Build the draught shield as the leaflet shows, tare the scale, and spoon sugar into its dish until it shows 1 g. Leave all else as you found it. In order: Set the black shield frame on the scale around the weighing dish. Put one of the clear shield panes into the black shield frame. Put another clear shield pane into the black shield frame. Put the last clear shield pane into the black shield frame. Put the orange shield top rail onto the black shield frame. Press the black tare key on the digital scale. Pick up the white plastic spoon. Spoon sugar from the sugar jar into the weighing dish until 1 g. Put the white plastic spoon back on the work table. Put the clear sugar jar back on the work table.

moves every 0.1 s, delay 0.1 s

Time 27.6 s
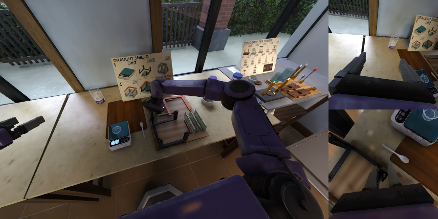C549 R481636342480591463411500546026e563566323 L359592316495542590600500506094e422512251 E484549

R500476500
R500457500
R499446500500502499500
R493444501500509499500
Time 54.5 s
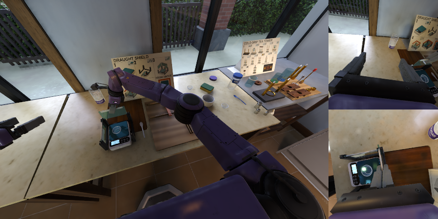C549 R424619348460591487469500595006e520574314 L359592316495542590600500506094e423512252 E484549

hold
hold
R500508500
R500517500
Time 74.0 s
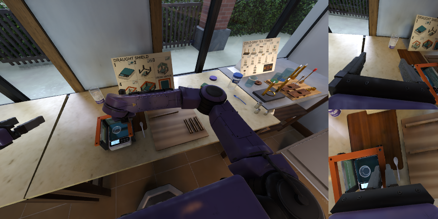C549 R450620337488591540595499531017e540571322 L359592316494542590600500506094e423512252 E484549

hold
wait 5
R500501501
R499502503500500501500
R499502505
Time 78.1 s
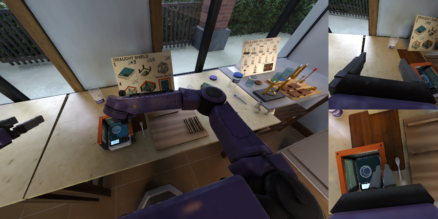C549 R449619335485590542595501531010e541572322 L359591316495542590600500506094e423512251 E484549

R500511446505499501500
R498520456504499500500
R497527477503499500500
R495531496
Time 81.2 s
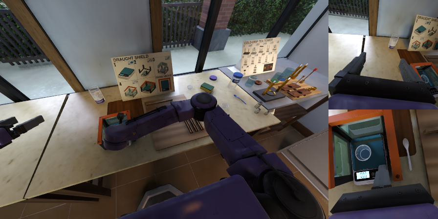C549 R447636321483586547594500533000e535579321 L359591316495542590600500506094e423512252 E484549

hold
L502501502500501500500
L508504506499503499500
L516508513498506498500
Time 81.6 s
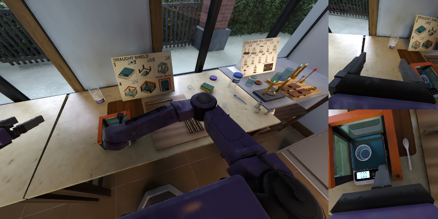C549 R447636320483587547594500533000e535579321 L359591316495542590600500506094e423512251 E484549

L526513520497510497500e493502501
L536517527496515496500e489503500
L547518533495519495500e487504501
L557518537495522494500e486506502
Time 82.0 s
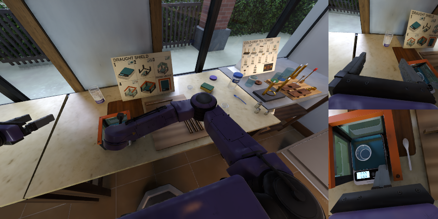C549 R447636320483586547594500533000e535579321 L367595322506545589600496495094e421513252 E484549

L568515540496525495500e485506503
L575512542497526495500e482508503
L577507545499525496500e479510504
L569505550500519495500e473515505
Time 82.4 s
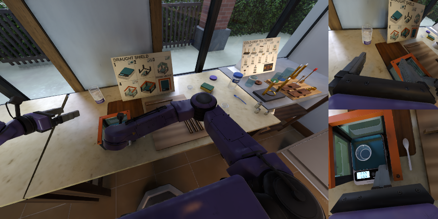C549 R447636320483586547594500533000e535579321 L389601336533549581594489468094e416515253 E484549

L553503558501509494500e465522507
L535502564503499494500e457529507
L523498560507496498500e452535504
L522493547514501506500e449539497
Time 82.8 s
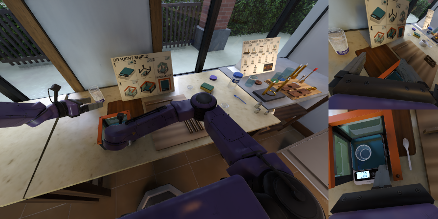C549 R447636320483586547594500533000e535579321 L409603355548546575587484454094e405522256 E484549

L525490533518507513500e451541492
L526491524516507514500e456542492
L523495520509501510500e463542494
L514496519503493505500e470541496
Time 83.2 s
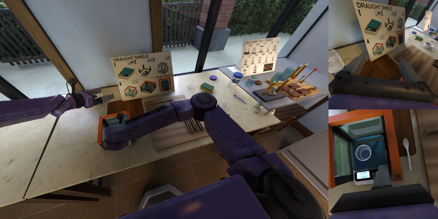C549 R447636320483586547594500533000e535579321 L419601369547537580586500449094e389535255 E484549

L502493519500487501500e474540495
L488487517500483499500e477539493
L474481515501480498500e479536490
L463478511502478498500
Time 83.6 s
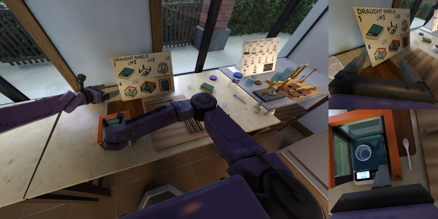C549 R447636320483587547594500533000e535579321 L421599376536537586591505459094e380549253 E484549

L453475508502477498500e483531486
L446474504503476498500e486527487
L444474500503477498500e488523486
L445477496503478498500e490520487
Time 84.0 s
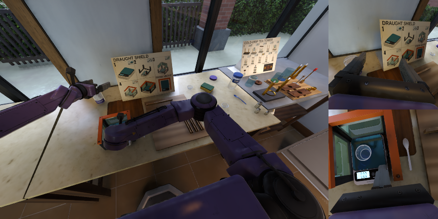C549 R447636320483587547594500533000e535579321 L406591379513535593599503485094e374559249 E484549

L449479494503481498500e492516488
L456483493502483499500e494512490
L464486493502487499500e496508493
L474491494501490499500e497508495
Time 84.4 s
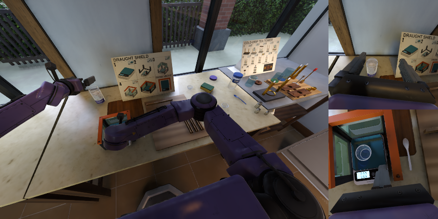C549 R447636320483587547594500533000e535579321 L388584378491532594600501509094e371565245 E484549

L485495496e498504496
L493497498500497500500
hold
hold
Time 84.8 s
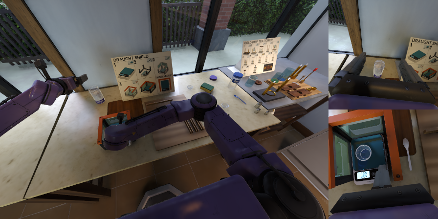C549 R447636320483586547594500533000e535579321 L381581376483531594598500518094e370567243 E484549

hold
R502491496 L501511499
R503482491 L501524499
R506469484 L501541498
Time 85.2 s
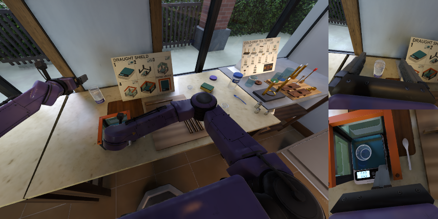C549 R447635320483586547594500533000e535578321 L381583376483531593598500518094e370567243 E484549

R509462480 L500554498501500500500
R520463482505500501500 L500567499
R533471489511500503500 L501572502
R547490501517501505500 L500568509
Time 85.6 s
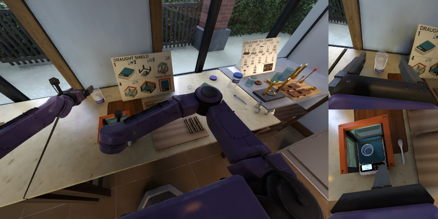C549 R452623314482585550594500533000e537571321 L381602376483531594598500518094e370574243 E484549

R553507512520501507515 L499558516
R545522518518501506500 L498541519
R531528519513501505511 L497527518
R516527517 L497514511
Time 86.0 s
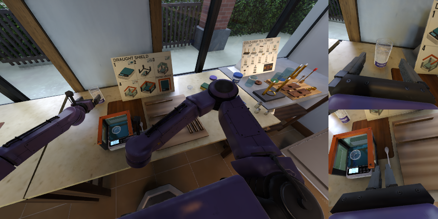C549 R467625317477571567595500533024e548566323 L381621381483531594598500518094e372583249 E484549

R506522512504500501500
R501513507
hold
hold
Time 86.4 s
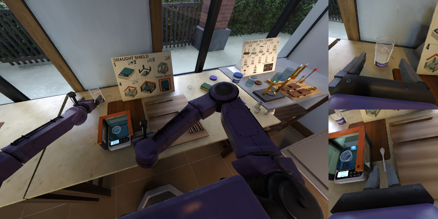C549 R470632321476567570595500532023e552569324 L380624383483531594598500518094e374585251 E484549

hold
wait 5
R498508506 L499503510
R497516512 L497507520
R496523516499500500500 L496510530
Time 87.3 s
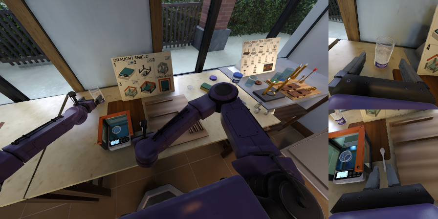C549 R470634323476567571595500532023e552569324 L380624385483530594598500518094e374586253 E484549

R495524517 L495511533
R496520514 L495511534
R497516510 L495511532
R498513507 L495510528
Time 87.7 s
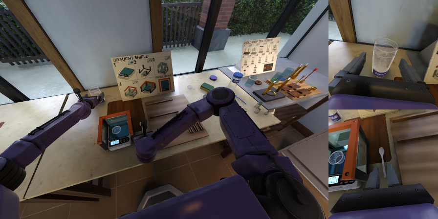C549 R468641328476567570595500532023e552575324 L378628396483531594598500518094e381588262 E484549

R498512506500500500500 L496508524
L497505515
R499504501
hold
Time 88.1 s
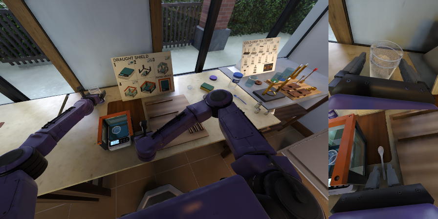C549 R467645330476567570595500532023e552577324 L377631403483531594598500518094e391590271 E484549

L500499500
hold
R500500500500500500477 L500500500500500500460
L500500500500500500460
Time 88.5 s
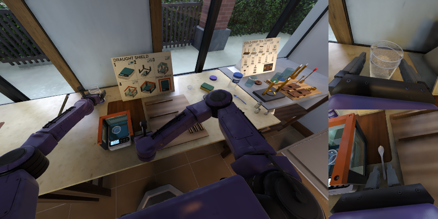C549 R467645330476567570595500532023e552578324 L377631404483531594598500518094e391590272 E484549

L500500500500500500460
L500500500500500500460
L500500500500500501490
L500500500500500501490
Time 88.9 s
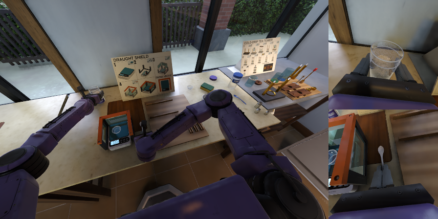C549 R467645330476567570595500532006e552578324 L377631404483531594598500518064e391590272 E484549

L500500500500500500490
hold
hold
hold
R501490499 L500489500
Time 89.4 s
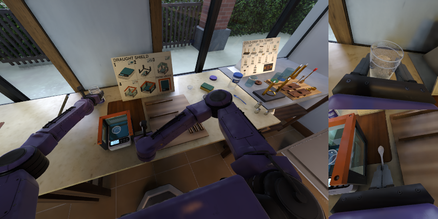C549 R467645330476567570595500532006e552578324 L377631404483531594598500518065e391590272 E484549

R501479498 L500478499500501501500
R502463496 L502463494500502502500
R502451494 L505457485500504504500
R500440491500499500500 L508464471501509507500
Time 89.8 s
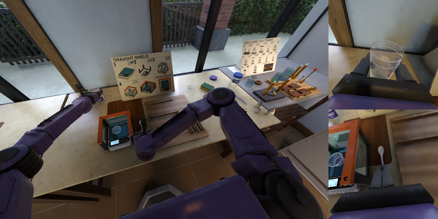C549 R468639329476567570595500533006e553574324 L377625403484531594599501517065e389585270 E484549

R495435487499497499500 L512478457502513511500
R481440477498491498500 L515490448503516513500
R466449468496485496500 L516495445503518514500
R453461459494479495500 L517497445503518514500
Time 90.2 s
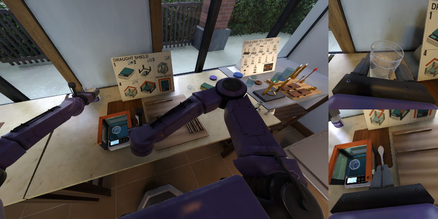C549 R466618325473568568593500536006e554563323 L380616391492528596599512505065e376580257 E484549

R446470455493476495500 L517499445503518514500
R443476453493474495500e461503494 L517499444503518514500
R444478453493474496500 L517499444503518515500
R450481458494477497500 L517499444503518515500
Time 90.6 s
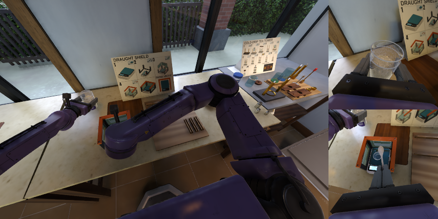C549 R448606310462575554580498559006e542559321 L386615371508525597595528485065e368580238 E484549

R457483464494480497500 L518499444503518515500
R468487473496485498500 L517500443502518514500
R477491481497489499500 L517500443502518515500
R488496489498494500500 L517500444503518514500
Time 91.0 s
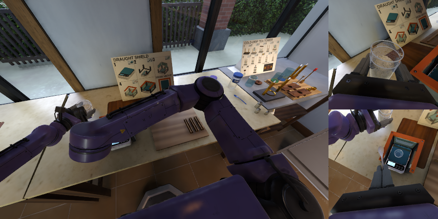C549 R433600297454580539563499577006e531560318 L392615352523525594584544468065e365580220 E484549

R495498495499497500500 L517500445503518514500
L516500450503517513500
L513499456502514512500
L510500466502511509500
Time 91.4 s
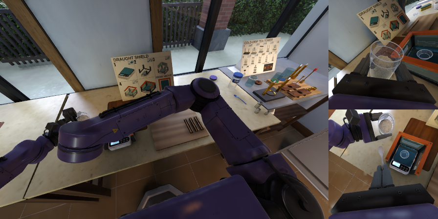C549 R429599295453581535559500581006e528560317 L397615333538527589567558454065e366577204 E484549

L507500476501508506500
L504500486
hold
L501500498500501501500
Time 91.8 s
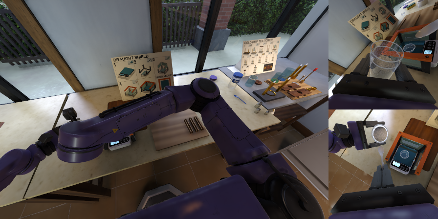C549 R429599295453581535559500581006e528560317 L400616323544529585557564448065e368574197 E484549

hold
hold
hold
hold
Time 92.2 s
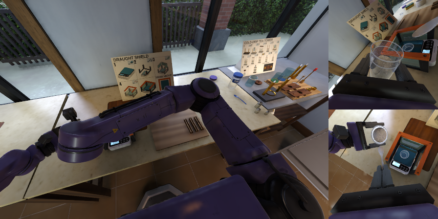C549 R429599295453581535559500581006e528560317 L400616323545530584556564448065e368574197 E484549

hold
hold
hold
R492501507499500499500
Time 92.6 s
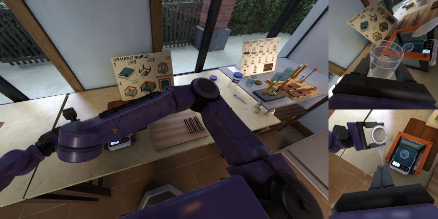C549 R429599295453581535559500581006e528560317 L400616323545530584556564448065e368574197 E484549

R483502513498500497500
R476504518497500496500
R473507520497500496500
R474509520
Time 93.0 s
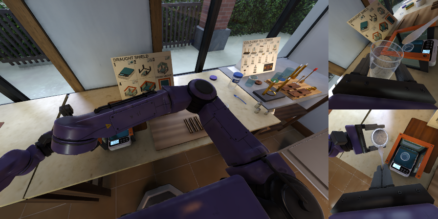C549 R425599298455583533559500581006e525561316 L400616323545530584556564448065e368574197 E484549

R475511519498500499500
R479510516499500499500
R481508513
R484506512500500500500
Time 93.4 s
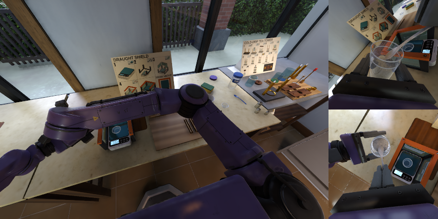C549 R416603305458585531559500581006e519564313 L400616323545530584556564448065e368574197 E484549

R485505511
R486505510
R487505509
R491503506
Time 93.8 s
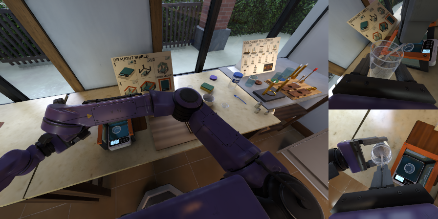C549 R410605309458586531559500581006e515565311 L400616323545530584556564448065e368574197 E484549

hold
R502496499
R507492496501500501500
R509489494
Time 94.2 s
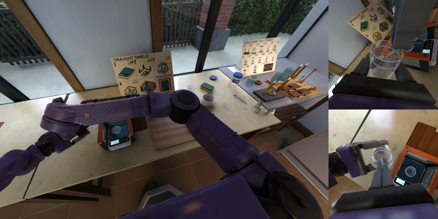C549 R408606311458585531559500581006e514566310 L400616323545530584556564448065e368574197 E484549

R510489493501500501500
R511491491502500500500
R513493490503499500500
R515495489505499500500
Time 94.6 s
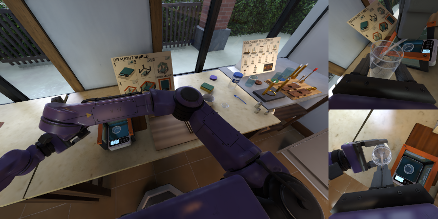C549 R411602308457584532559500581006e516564311 L400616323545530584556564448065e368574197 E484549

R517497488507499500500
R517499488508499499500
R515499489507499499500
R510499492
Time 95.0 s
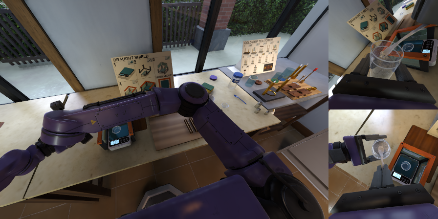C549 R417601304456582538558494581006e519561313 L400616323545530584556564448065e368574197 E484549

hold
hold
hold
hold
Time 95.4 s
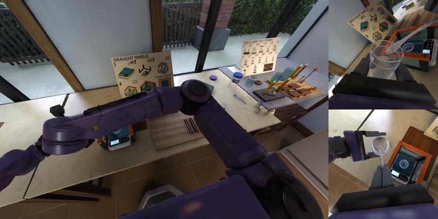C549 R419601302457581540557490581006e520559313 L400616323545530584556564448065e368574197 E484549

hold
hold
R506502496500500505500
R511504492500500509500
R518506488500500513500
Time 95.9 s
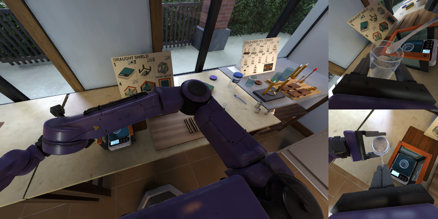C549 R420601302456580540558491581006e521559313 L400616323545530584556564448065e368574197 E484549

R524506485501501514500
R532507486503502513500
R537508491505503510500
R541512505504506506500
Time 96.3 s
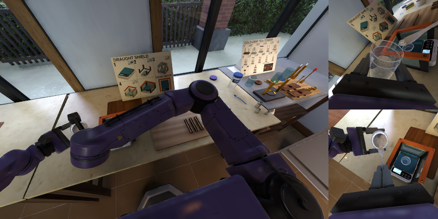C549 R427603298444571542559499581006e530563318 L400616323545530584556564448065e368574197 E484549

R541516519502508503500
R541521530500511500500
R537524533499511498500
R525529530496511495500
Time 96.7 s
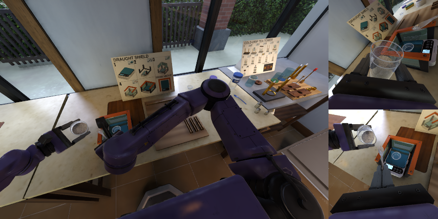C549 R441608302444566549566500576006e541564322 L400616323545530584556564448065e368574197 E484549

R511534525493510493500
R497537519490510491500
R489536515488508491500
R488524511484508494500
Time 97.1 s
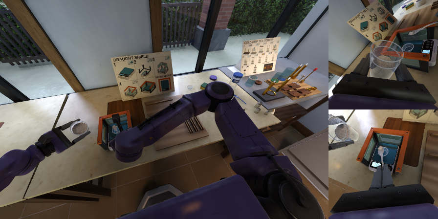C549 R447619311455574550575500567006e545569323 L400616323545530584556564448065e368574197 E484549

R491510509480509497500
R494498507476510500500
R495492507473510502500
R495490507472510503500e505522500
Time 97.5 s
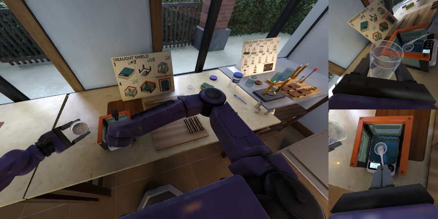C549 R443625315464586537582510557006e542575323 L400616323545530584556564448065e368574197 E484549

R495490507472511503500
R495490507472511503500
R495489507472511502500
R495489507474510502500
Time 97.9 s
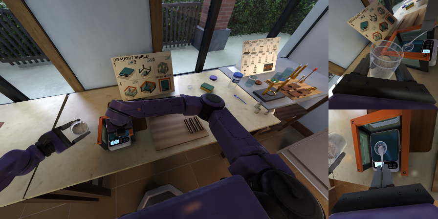C549 R441622317464593511587529539006e543582323 L400616323545530584556564448065e368574197 E484549

R496490506476509502500
R497492504482507502500
R498493503487505502500
R498496501493503501500
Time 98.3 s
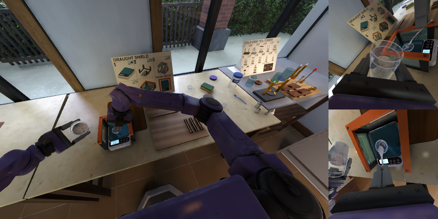C549 R440619319462592487590540519006e543586322 L400616323545530584556564448065e368574197 E484549

R499498500497501500500
R501500499503498499500
R503500497508496498500
R505501495514492497500
